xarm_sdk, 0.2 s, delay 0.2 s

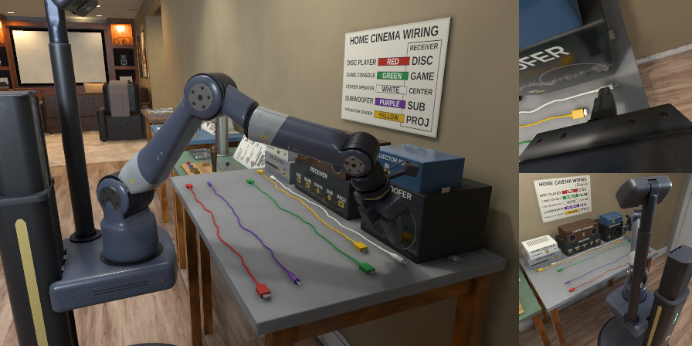R 592 -407 66, 50 0 -87, -1 -100 0, 0. Base. Camera 31 -1000 420, 36 89 -26, 93 -38 -1
arm.set_servo_cartesian([591.8, -407.5, 65.6, -179.8, -29.8, -0.5])
arm.set_gripper_position(0)
base.move(0.0, 0.0, 0.0)

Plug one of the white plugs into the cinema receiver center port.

arm.set_servo_cartesian([618.7, -397.4, 33.9, -179.8, -29.8, -0.5])
base.move(0.1, -0.1, 0.0)
